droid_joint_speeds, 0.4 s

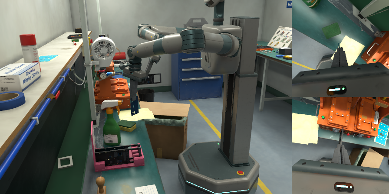R joints 97 22 -94 129 73 -97 103, 519 -68 180, 39 -11 -92, 2 -99 12, 5. L joints 108 47 -115 103 97 -69 95, 630 275 146, 10 -8 -99, 67 -73 13, 0. Torso joints 628. Base. Camera 704 1643 632, -10 -94 -33, -99 12 -3

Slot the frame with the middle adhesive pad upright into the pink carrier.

[0.00, 0.00, 0.00, 0.00, 0.00, 0.00, 0.00, 1.00, 0.02, 0.01, -0.02, -0.02, 0.02, -0.10, 0.15, 1.00, 0.000, 0.000, 0.000, 0.000]
